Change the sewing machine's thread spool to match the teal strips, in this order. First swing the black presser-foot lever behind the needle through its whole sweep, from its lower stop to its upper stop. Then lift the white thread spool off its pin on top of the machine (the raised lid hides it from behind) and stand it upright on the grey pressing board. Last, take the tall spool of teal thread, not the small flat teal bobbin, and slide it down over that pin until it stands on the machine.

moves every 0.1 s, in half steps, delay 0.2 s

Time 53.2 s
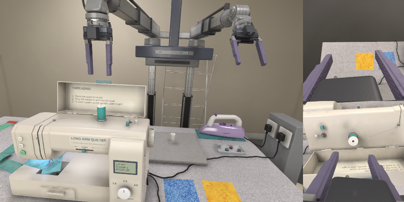C515 R459516394500600501402500522055e464453418 L590503403500579438400500499080e590453467

hold
hold
hold
hold
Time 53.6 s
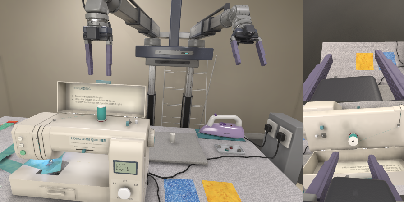C515 R459516394500600501402500522055e464453418 L590503403500579438400500499080e590453467

hold
hold
hold
hold
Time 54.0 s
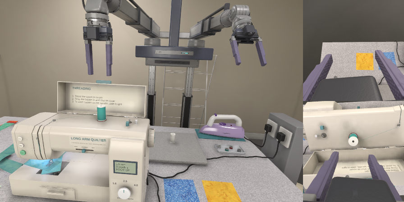C515 R459516394500600501402500522055e464453418 L590503403500579438400500499080e590453467

done
